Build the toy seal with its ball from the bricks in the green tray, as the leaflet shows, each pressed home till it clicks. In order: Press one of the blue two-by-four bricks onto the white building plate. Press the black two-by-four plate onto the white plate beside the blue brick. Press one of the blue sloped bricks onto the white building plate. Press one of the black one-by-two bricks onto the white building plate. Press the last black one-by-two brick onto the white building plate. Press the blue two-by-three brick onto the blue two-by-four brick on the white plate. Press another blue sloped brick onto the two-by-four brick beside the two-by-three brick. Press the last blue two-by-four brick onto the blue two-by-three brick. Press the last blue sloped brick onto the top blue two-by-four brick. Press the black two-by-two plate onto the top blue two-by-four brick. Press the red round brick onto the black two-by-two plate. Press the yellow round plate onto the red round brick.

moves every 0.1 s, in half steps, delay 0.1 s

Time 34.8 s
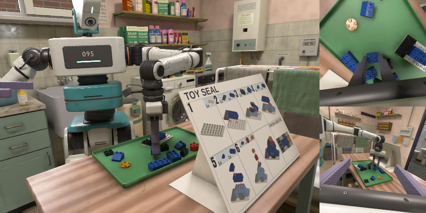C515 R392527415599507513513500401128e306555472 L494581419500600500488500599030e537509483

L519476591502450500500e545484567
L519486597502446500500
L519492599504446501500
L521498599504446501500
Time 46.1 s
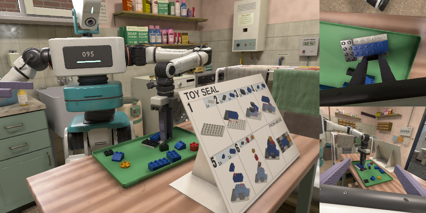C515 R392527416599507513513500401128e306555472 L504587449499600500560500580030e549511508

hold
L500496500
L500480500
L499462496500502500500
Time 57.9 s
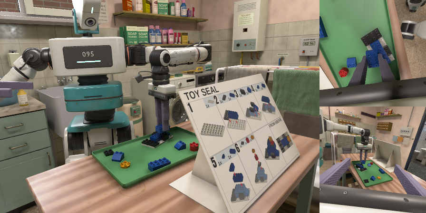C515 R392527416599507513513500401128e306555472 L500577450501600499440501580030e549508508

L493512529500458500500
L494514521500472500500
L498510510502486500500
hold
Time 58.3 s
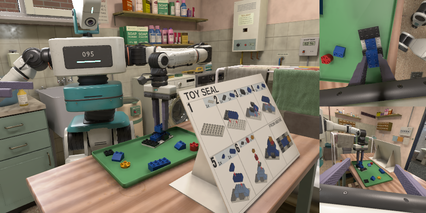C515 R392527416599507513513500401128e306555472 L499579456500600500420500560030e550509511

L500500500500500500500
hold
hold
hold
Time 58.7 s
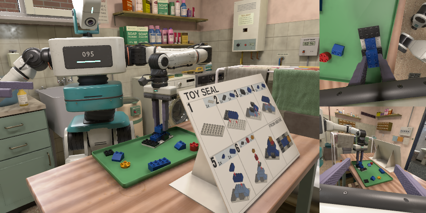C515 R392527416599507513513500401128e306555472 L499579456500600500420500560030e550509511

L500502500
L500506500
L500508500
L500508500
L500510500
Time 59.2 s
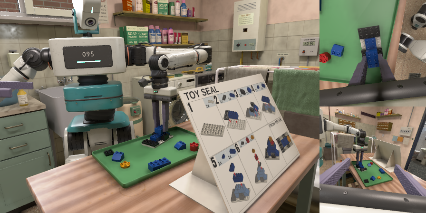C515 R392527416599507513513500401128e306555472 L499581456500600500420500560030e550509511

L500512502
L499516504
L499522506502500500500
L501526508504500501500
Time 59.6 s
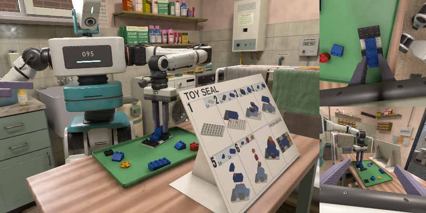C515 R392527416599507513513499401128e306555472 L499582456500600499420501560030e550509511

hold
hold
L499510504502500500500
L500502500500500500511e500490498
L500500500e500494500
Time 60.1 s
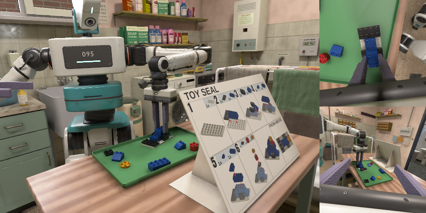C515 R392527416599507513513500401128e306555472 L499582456500600499420501560030e550510511

Le500500500
hold
hold
hold
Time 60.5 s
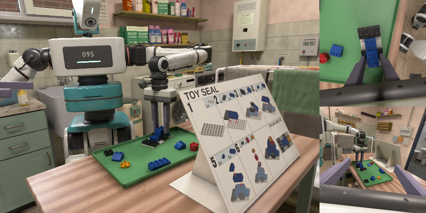C515 R392527416599507513513500401128e306555471 L499582456500600500420501560041e550509511

L500496500
L500480500
L497462495
L479456478500494500500
L459458454502490500500
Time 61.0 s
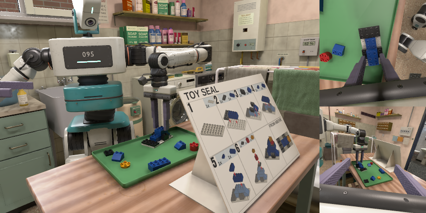C515 R392527416599507513513500401128e306555471 L498576455500600499420501559041e549507508

L444474437502486500500
L434492427500482500500
L430504425500482500500e449492408
L430510425500482500500e446498415
